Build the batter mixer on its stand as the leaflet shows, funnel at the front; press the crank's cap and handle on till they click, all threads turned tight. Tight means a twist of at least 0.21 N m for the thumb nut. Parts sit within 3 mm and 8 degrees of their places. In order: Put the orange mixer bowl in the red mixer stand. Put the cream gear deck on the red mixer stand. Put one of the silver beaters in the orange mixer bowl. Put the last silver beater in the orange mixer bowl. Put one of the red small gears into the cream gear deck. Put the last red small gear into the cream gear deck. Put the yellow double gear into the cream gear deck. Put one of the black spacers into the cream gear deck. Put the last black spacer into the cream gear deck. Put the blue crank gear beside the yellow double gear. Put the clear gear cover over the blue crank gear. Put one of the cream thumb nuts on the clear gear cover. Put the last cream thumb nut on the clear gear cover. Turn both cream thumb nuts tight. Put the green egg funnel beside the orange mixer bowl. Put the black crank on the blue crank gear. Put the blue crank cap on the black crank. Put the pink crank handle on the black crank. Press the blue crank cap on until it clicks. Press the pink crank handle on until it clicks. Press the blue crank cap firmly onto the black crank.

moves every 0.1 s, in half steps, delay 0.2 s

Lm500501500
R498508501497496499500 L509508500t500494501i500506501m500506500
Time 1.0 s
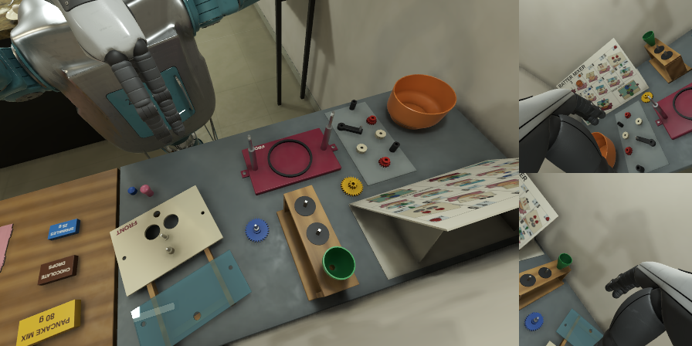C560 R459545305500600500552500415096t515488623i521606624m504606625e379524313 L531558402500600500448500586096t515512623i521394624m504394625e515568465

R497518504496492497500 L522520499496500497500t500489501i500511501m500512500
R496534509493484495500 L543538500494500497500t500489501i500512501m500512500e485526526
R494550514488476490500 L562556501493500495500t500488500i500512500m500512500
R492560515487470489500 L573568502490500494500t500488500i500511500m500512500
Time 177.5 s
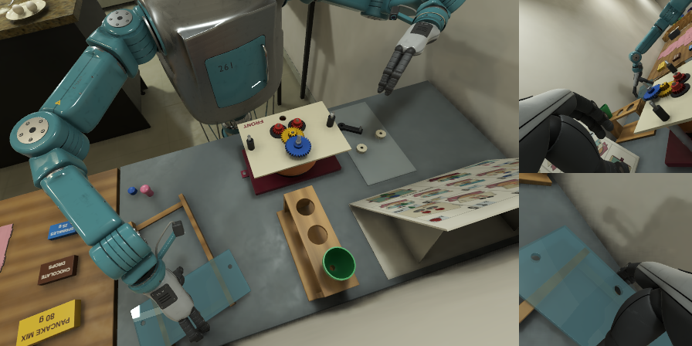C560 R444643255492599512552514416096t515488623i521625611m504625613e384582320 L563597363472587458548550572044t515483624i524424625m506424625e583599462

Rt497522504
Rt502522503
Rt505521502
Rt505522501
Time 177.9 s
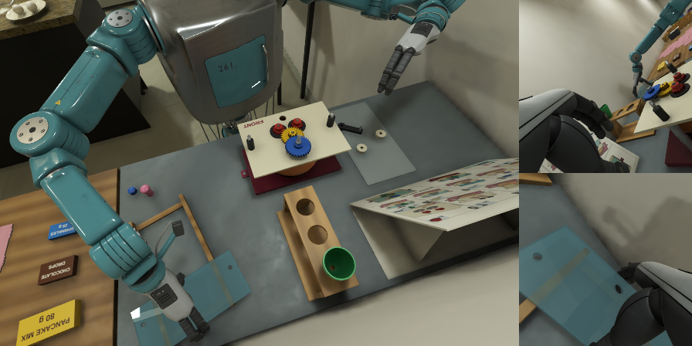C560 R444643255492599512552514416096t510505627i521627610m504626613e384581320 L563597363472587458548550572044t515483624i524424625m506424625e583599462

Rt503522501
Rt501520500i499493504m500497501
Ri499492505
Rm500496502
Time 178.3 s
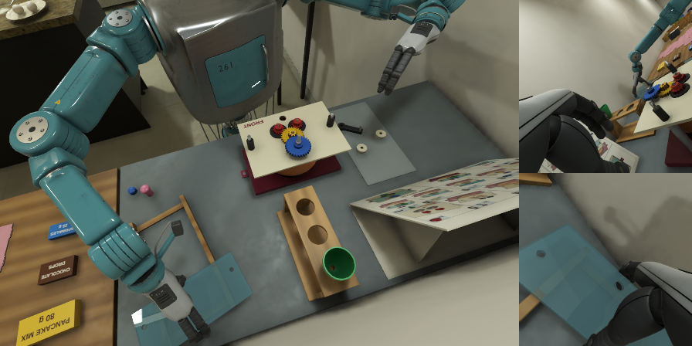C560 R444642255492599512552515416096t512510627i522631607m504628611e384581320 L563597363472587458548550572044t515483624i524424625m506424625e583599462

hold
R500500500
R500482500
R502460504
R518438525499502498500
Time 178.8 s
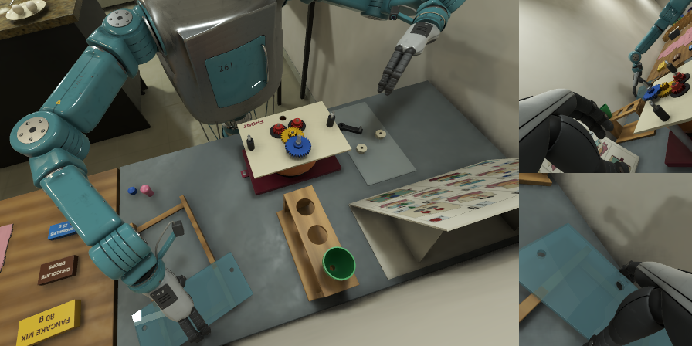C560 R444642255492599512552515416096t512511627i522631607m504628611e384581320 L563597363472587458548550572044t515483624i524424625m506424625e583599462

R534428552497506499500
R549432571497506499500
R554440580499506498500e494474501
R556448584499506498500e504474498
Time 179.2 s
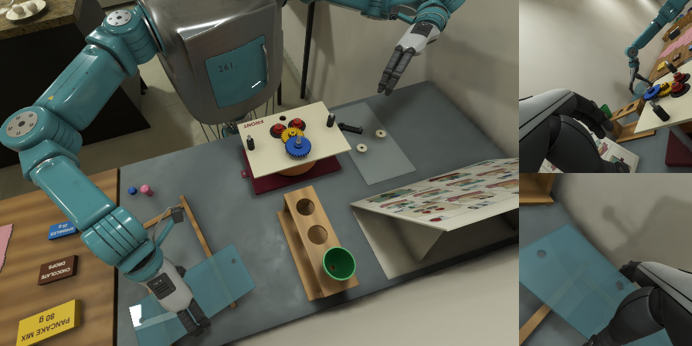C560 R449630262493599511550513414096t512511627i521631607m504628611e381577321 L563597363472587458548550572044t515483624i524424625m506424625e583599462

R557450585499506498500
R559450586500506500500
R557452585500506500500
R557452585500504500500
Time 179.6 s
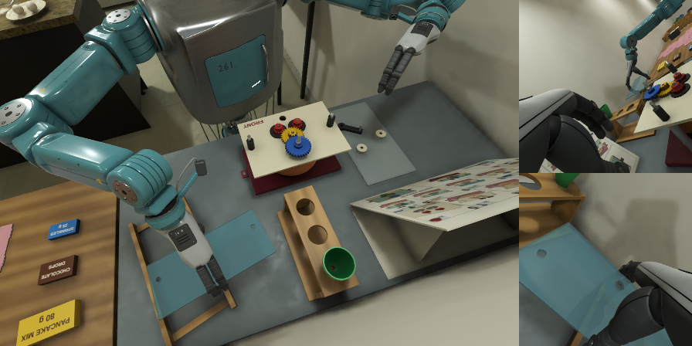C560 R462618282494599510545512412096t512511627i521631607m504628611e383572320 L563597363472587458548550572044t515483624i524424625m506424625e583598462

R557450585500504500500e547472486
R559450586499506498500e554468487
R558452585499506498500e562466490
R557450585500506500500
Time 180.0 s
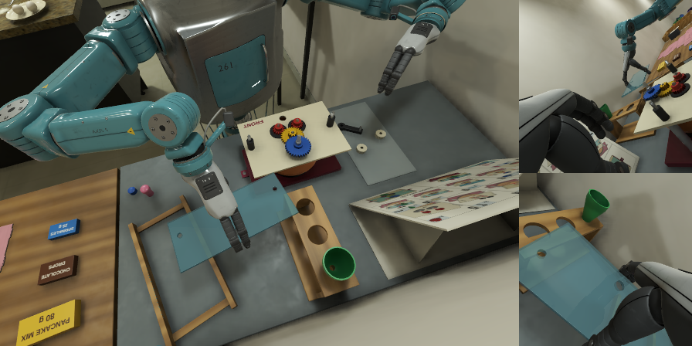C560 R473609298495599510542511410096t512511627i521631607m504628611e393567317 L563597363472587459548550572044t515483624i524424625m506424625e583599462

R555452586500506500500
R558452587500506500500
R559452586500504500500e588458508
R559452586499504498500e583434520
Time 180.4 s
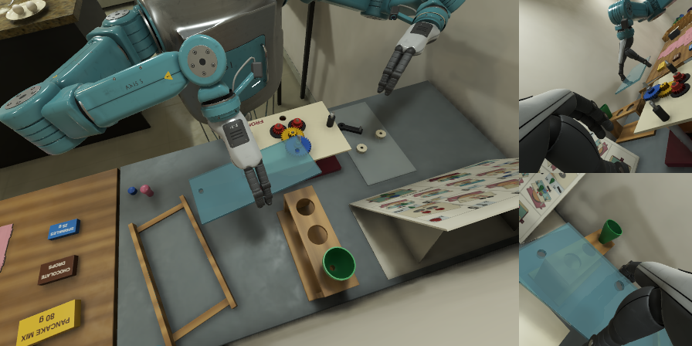C560 R485599316496599509538510408096t512511627i521631607m504628611e409560316 L563597363472587459548550572044t515483624i524424625m506424625e583598462

R558458587499506498500e577416534
R558472589499508498500e583426542
R558496587500508500500e586442547
R545532569498508501500e571472535
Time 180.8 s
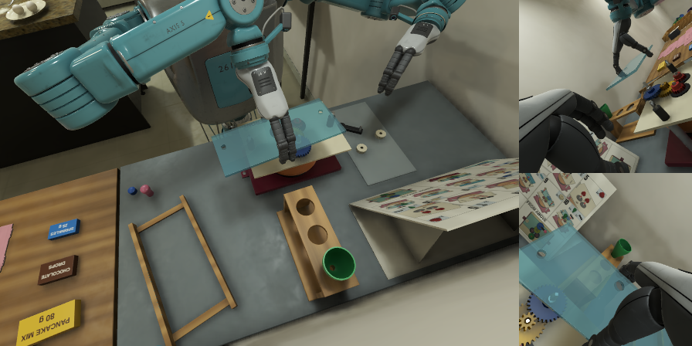C560 R497589335497600508534509406096t512511627i521631607m504628611e427545323 L563596363472587459548550572044t515483624i524424625m506424625e583598462

R528560544497506499500e551508516
R513560520499504498500e530524502
R504542507e514520497
R501520502e504508498
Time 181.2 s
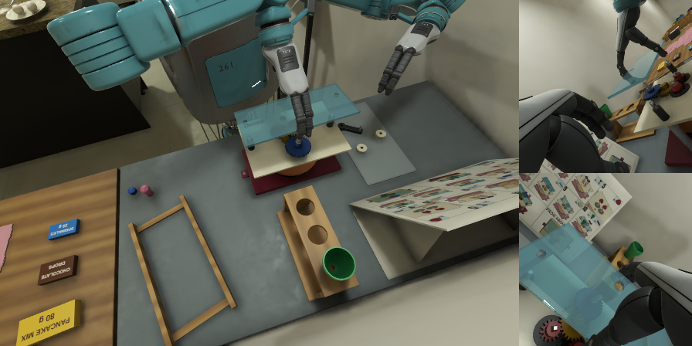C560 R505597348497600507529508405096t512511627i521631607m504628611e439544327 L563597363472587459548550572044t515483624i524424625m506424625e583599462

R500506500
hold
hold
hold
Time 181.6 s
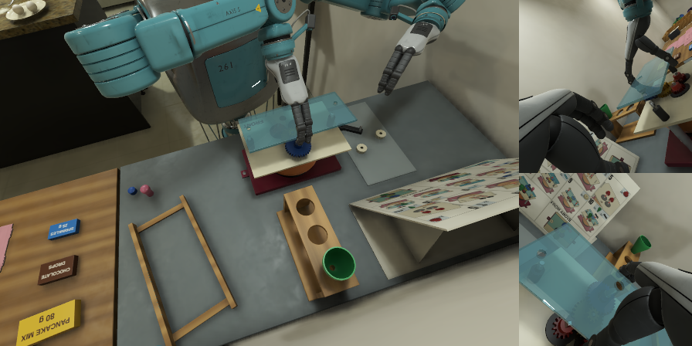C560 R506602348497600508529508405096t512511627i521631607m504628611e440545327 L563597363472587459548550572044t515483624i524424625m506424625e583599462

hold
R498504496502502499500
R496508493503504501500
R497512495
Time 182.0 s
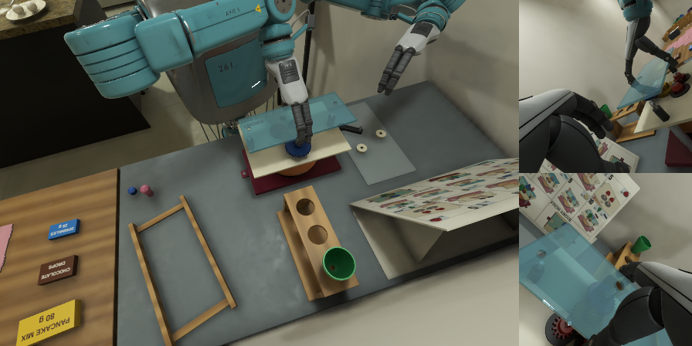C560 R506602348498600508529508405096t512511627i521631607m504628611e439545327 L563597363472587458548550572044t515483624i524424625m506424625e583599462

R499514498501500502500
R500522500
R500528500
R500526500
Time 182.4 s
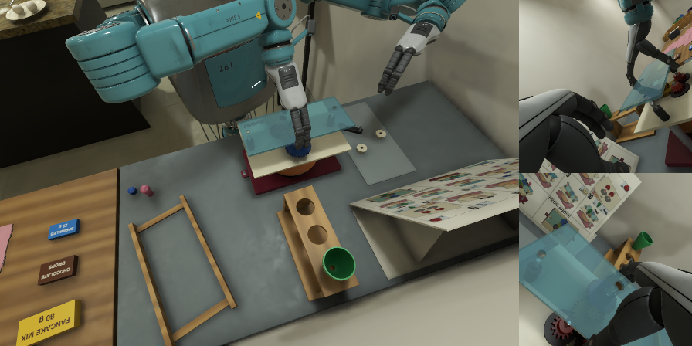C560 R505605347497600509527510404096t512511627i521631607m504628611e439547326 L563597363472587458548550572044t515483624i524424625m506424625e583599462

R500520500
R500512500
hold
hold
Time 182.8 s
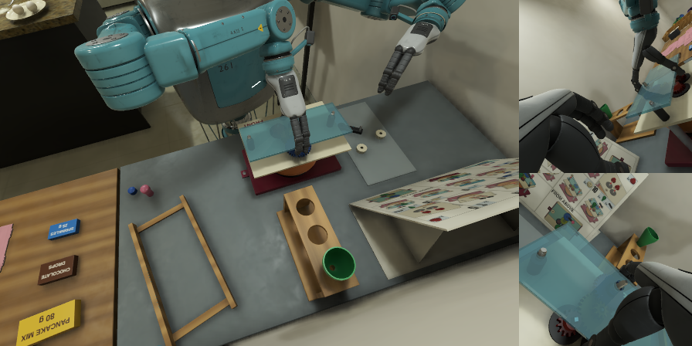C560 R505610347497600509527510404096t512511627i521631607m504628611e440550326 L563597363472587458548550572044t515483624i524424625m506424625e583599462

hold
R500500500t502508501i500496503m500498501 L497514495504498495500
R500502500t501500500i500500501m500500501 L497528490510498493500
R500500500t500499500i500501499m500501499 L496546484517496489500
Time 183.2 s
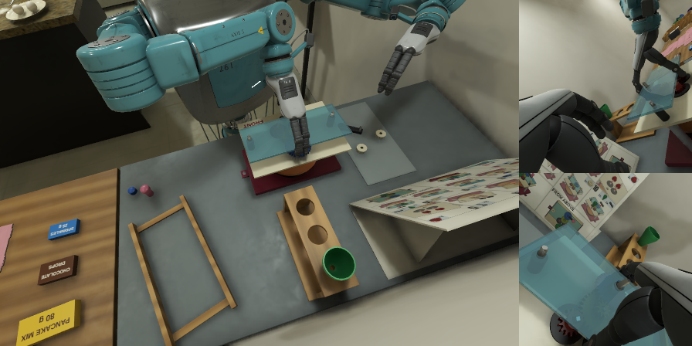C560 R505610347497600509527510404096t512511627i522631607m504628611e440550325 L563597363472587459548550572044t515483624i524424625m506424625e583598462

R500498500i500501498m500502498 L497560477522494486500
R501496497t499499500m500502497 L495570473526494484500
R500496496t500496499m500503497 L494574472527494483500
R500496496t500478493i499499501m500501498 L494576472529494482500
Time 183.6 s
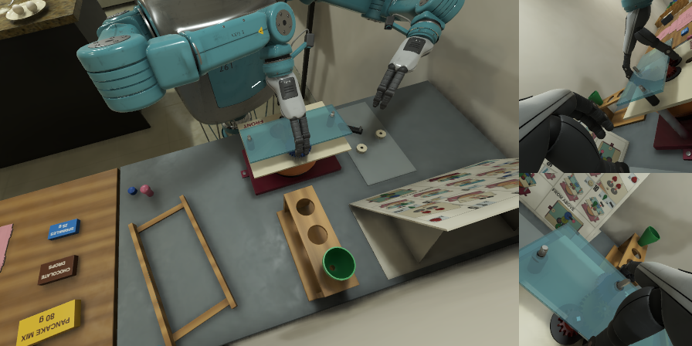C560 R505610347497600509527510404096t512509627i522632605m504630610e440550325 L562608359481594470549535579044t515483624i524424625m506424625e583599455

R501494497t501469488i499498501m500500499 L494574472527494483500
R502478499t500464483i499498502m500499500 L496568475526496484500
R500460500t502475485 L496558480523496488500
R500440500497496499500t502486490i500499501 L497540486516496492500
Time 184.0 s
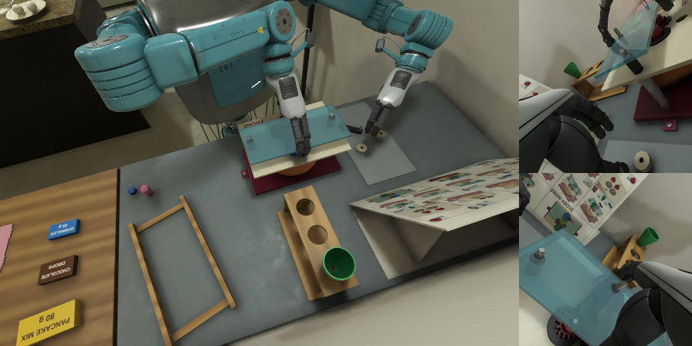C560 R505609346497600509527510404096t513484619i521631606m504631608e440549326 L561624354494599490549512586044t515483624i524424625m506424625e582602445

R496430497495490498500t502495495 L497526490508498494500
R486444482491480496500e457470496 L500514496
R477470469488474495500 L499504498502500499500
R481490476491482496500 L499500498
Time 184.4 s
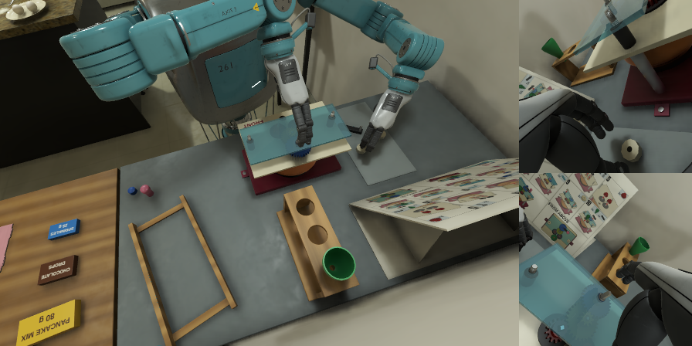C560 R505596346497600506532507406096t515465607i521630607m504631608e435543326 L561632351500600500548500588044t515483624i524424625m506424625e580603440

R494496492t500499500
hold
hold
R482500475494486497500 L496512500
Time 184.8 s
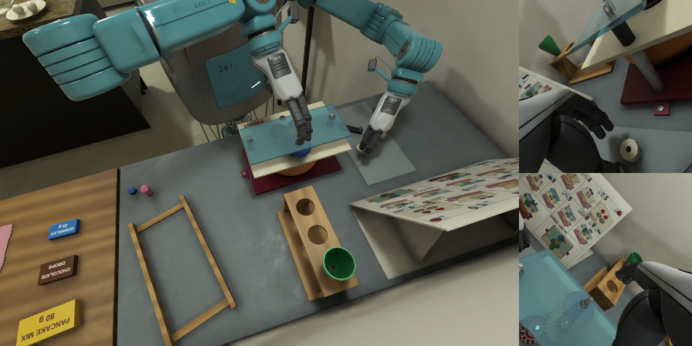C560 R502594341500600501542501409096t515464607i521630607m504631608e430542325 L561632351500600500548500588044t515483624i524424625m506424625e580603439

R466502452487472493500 L494526501
R454504443484468491500 L491538500
R453504446485468490500 L491542500
R451504451485468490500e385532488 L496536500
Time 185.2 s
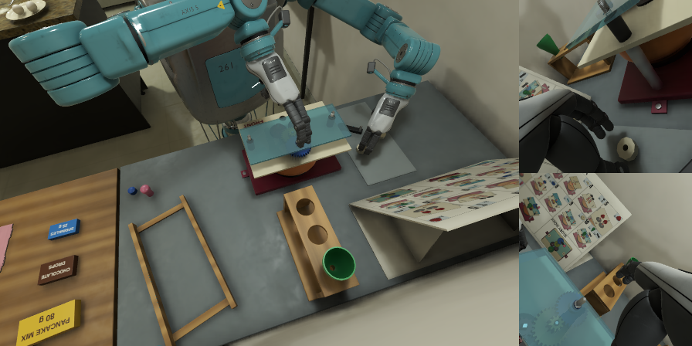C560 R497594333504600494556492417096t515464607i521630607m504631608e417546321 L560637351500600500548500588044t515483624i524424625m506424625e580605440

R447504456487468489500e382534499 L498524501e498502505
R444502462487468489500 L500512500
R442504467488468486500
R439508471490468485500 L500502500
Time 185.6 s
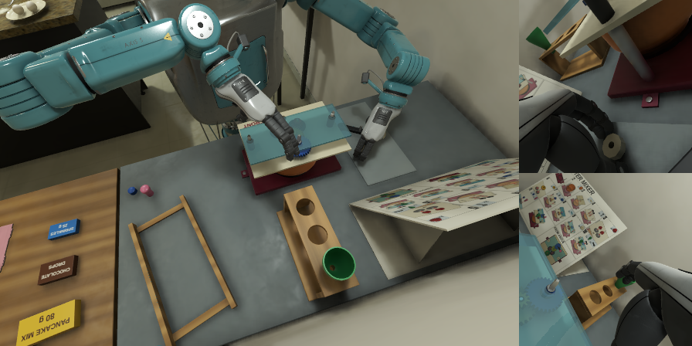C560 R486594324515598486572479434096t515464607i521630607m504631608e392553320 L560643351500600500548500588044t515483624i524424625m506424625e579606441

R436506473491466487500
R434506478493466486500
R433506484494468485500
R430506487493468483500
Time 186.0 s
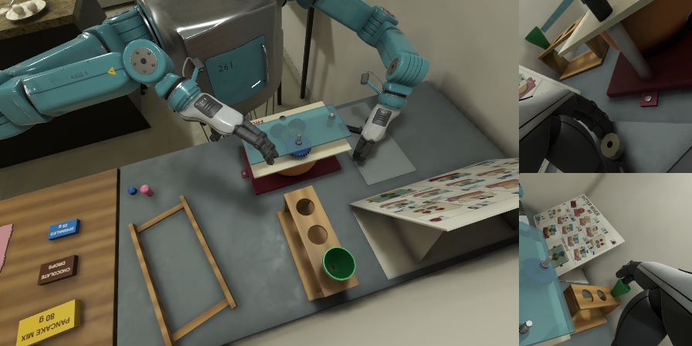C560 R475595319527595484582469453096t515464607i521630607m504631608e366564330 L560643351500600500548500588044t515483624i524424625m506424625e579606441

R429506490493468483500 Lm500499500
R433504493494470485500
R441504495495472487500
R456504498497478490500
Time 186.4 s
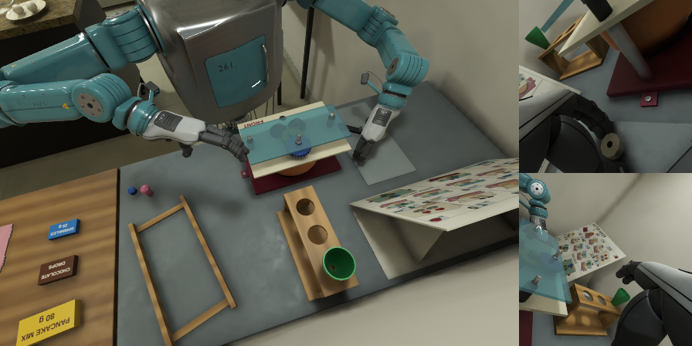C560 R461597316542590488586457474096t515464607i521630607m504631608e349572347 L560643351500600500548500588044t515483624i524424625m506424625e579606441

R472502499498486492500
R487500500
Li501500500
hold
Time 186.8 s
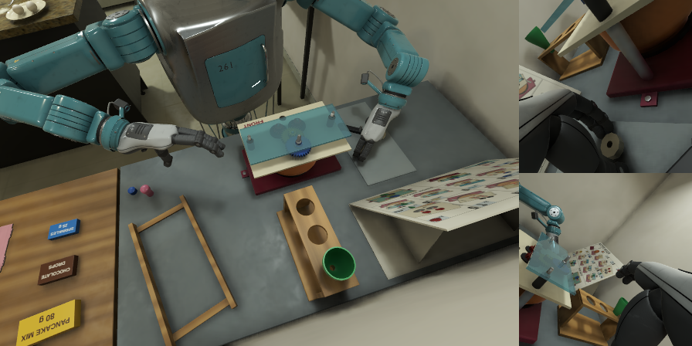C560 R452597316550586492585450487096t515464607i521630607m504631608e344574353 L560643351500600500548500588044t515483624i524424625m506423625e579606441

hold
Lt500495500i500505500m500505500
hold
Lt500495500i499505500
L499502498t500495500i500505500m500505500
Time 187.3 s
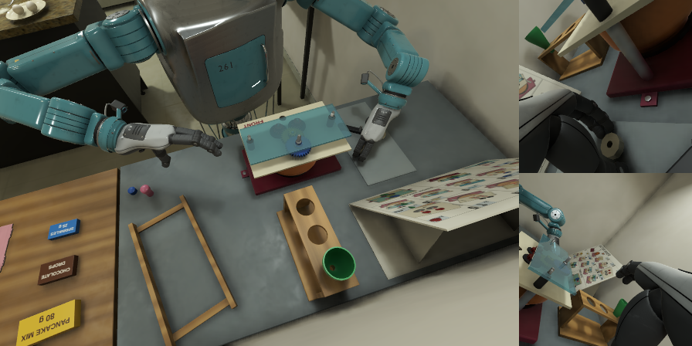C560 R452597316550587492586450487096t515464607i521630607m504631608e344574353 L560643351500600500548500588041t515482625i524426625m506426625e579606441

Lt500495500i500505500
Lt500494500i500505500m500505500
Lt500493499i500505500m500505500
Lt500493499i500505500m500505500
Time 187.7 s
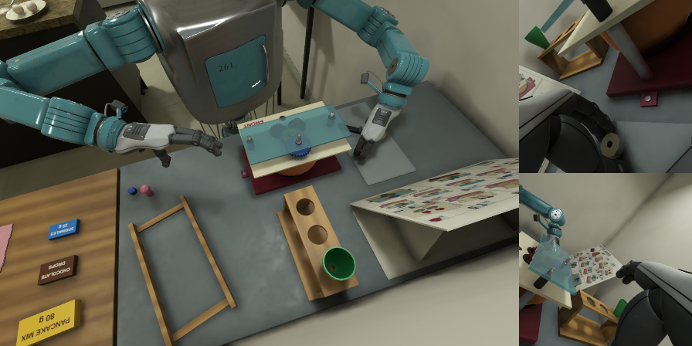C560 R452597316549587492586450487096t515464607i521630607m504631608e344574353 L560642351500600501548499588033t515480625i524432625m506431625e579606441

Lt500493499i500505500m500505500
Lt500499500i500505500m500502500
Lt501495499i499502499
Lt501487497i499505498m500504498
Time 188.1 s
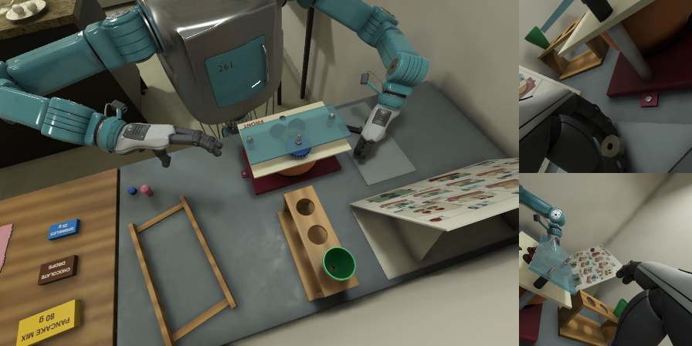C560 R452597316549587492586450487096t515464607i521630607m504631608e344574353 L559642351500600500548500588024t515476625i524437626m506436626e579606441

Lt502480494i498508497m500508496
Lt502480494i499509497m500509496
L500492500i499510497m499509496
L500474500m499510496
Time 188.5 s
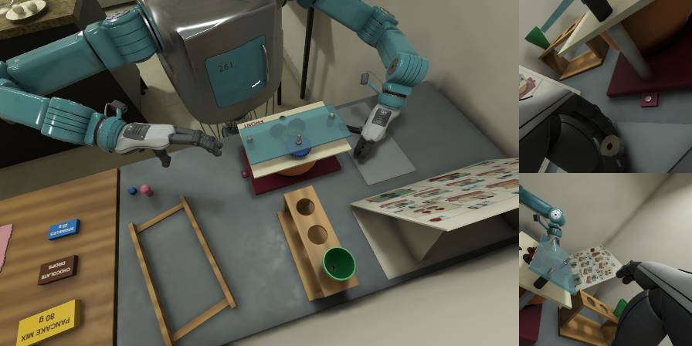C560 R452597316549587492586450487096t515464607i521630607m504631608e344574353 L559643351500600500548500588021t515473624i524437625m507437625e579606441

L500446500
L497420499i498509497
L493404499
L487396498
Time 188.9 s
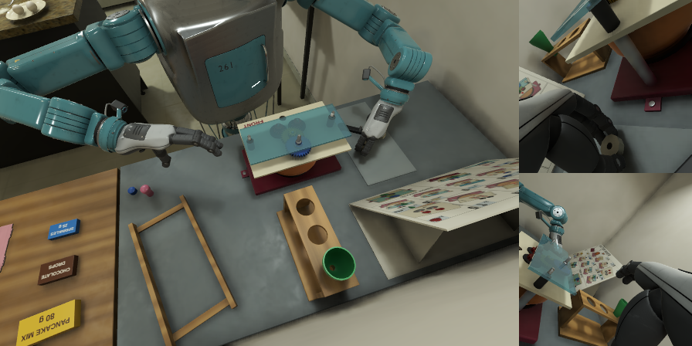C560 R452597316549587492586450487096t515464607i521630607m504631608e344574353 L559635351500600500548500588021t515473624i525438625m506437625e580603440

L477396494
L467398493
L452406491
L437416488
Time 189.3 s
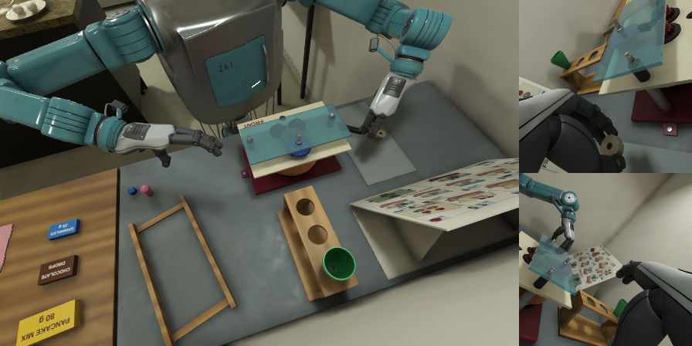C560 R452597316549587492586450487096t515464607i521630607m504631608e344574353 L556613351500600500548500588021t515473624i524438625m506437625e582594432

L422434485
L407454483
L400472483
L396484483
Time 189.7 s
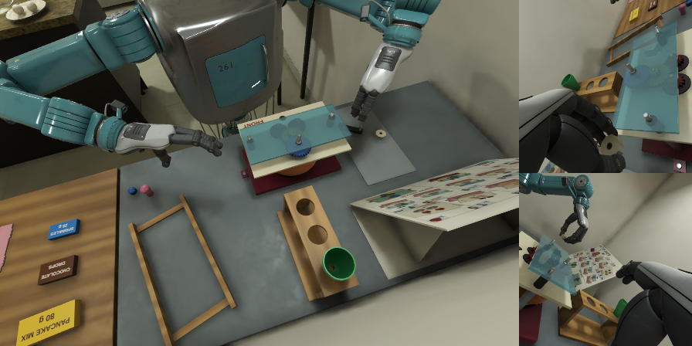C560 R452597316549587492586450487096t515464607i521630607m504631608e344574353 L541597348500600500548500588021t515473624i524438625m506437625e578588420

L395492481
L393494482
L393494482e455482440
L395496481
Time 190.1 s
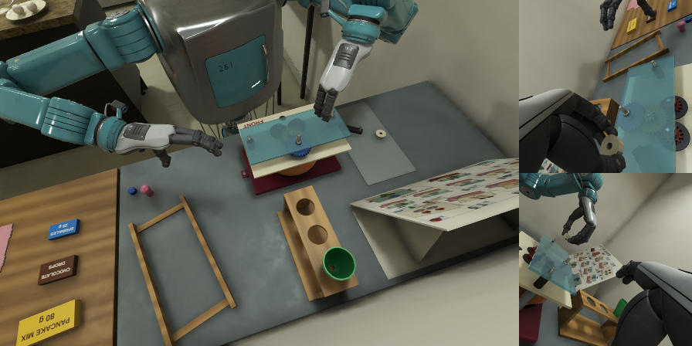C560 R452597316549587492586450487096t515464607i521630607m504631608e344574353 L519594344501600501548499588021t515473624i524438625m506437625e570585407

L395498481
L395500481t500481495
L400504483
L410512484
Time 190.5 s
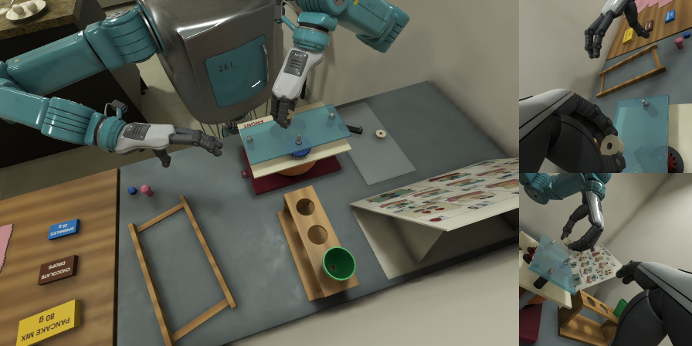C560 R452597316549587492586450487096t515464607i521630607m504631608e344574353 L494593340501600501548499588021t515473624i524438625m506437625e558581394

L434522490
L466528495
L490524498
hold
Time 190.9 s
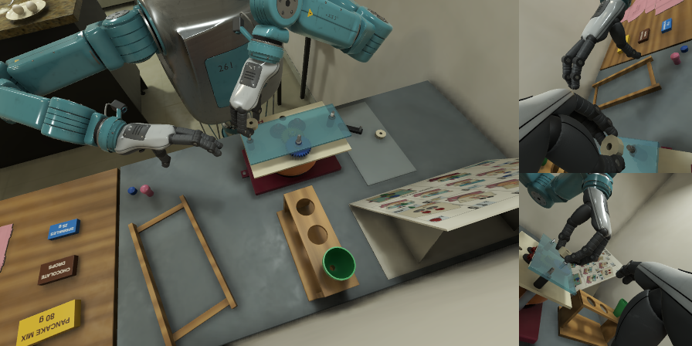C560 R452597316549587492586450487096t515464607i521630607m504631608e344574353 L480596338501600501548499588021t514473624i524438625m506437625e549582388

hold
L500500500
hold
hold
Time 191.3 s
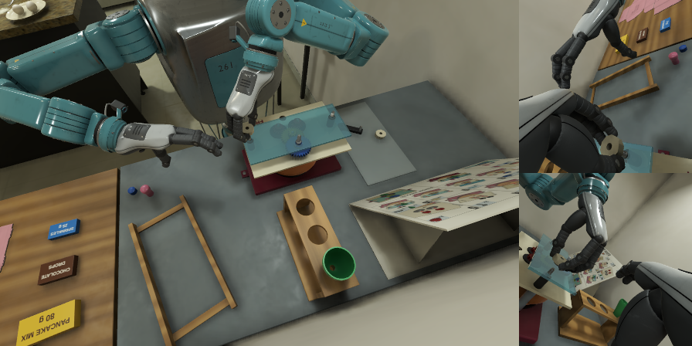C560 R452597316549587492586450487096t515464607i521630607m504631608e344574353 L480599337500600500548500588021t514473624i524438625m506437625e549583389

L502510499
L502518499497500499500
L500518500
L500516500t502481494
L500514500
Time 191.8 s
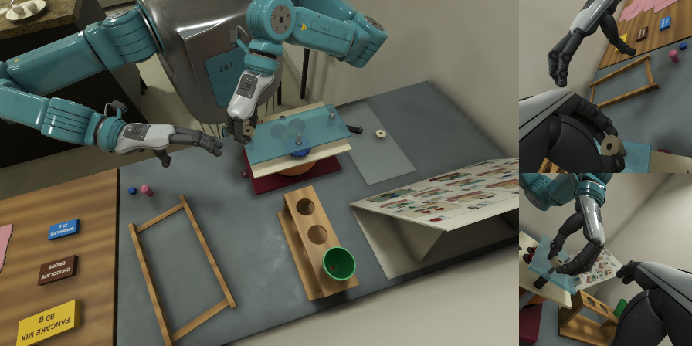C560 R452597316549587492586450487096t515464607i521630607m504631608e344574353 L480601337500600499548501588021t514473624i524438625m506437625e550585389

L500512500
hold
L500502500
hold
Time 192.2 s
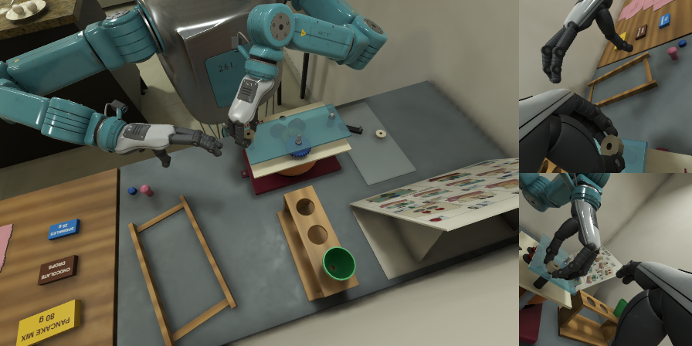C560 R452597316549587492586450487096t515464607i521630607m504631608e344574353 L480604337500600499548501588022t514474624i524437625m506436625e550586390

hold
L500504500t501490498i499505499m500505498
Lt500501500i500501500m500501500
Li500499500m500499500
L500502500t500501500i500498500m500498500
L500500500t500501500i500498500m500498500
L500494500t500502500i500497500m500497500
L500478500t500508500i500490500m500491500
L504460500t501509500i500488500m500489500
L526446507500496500500t501506500
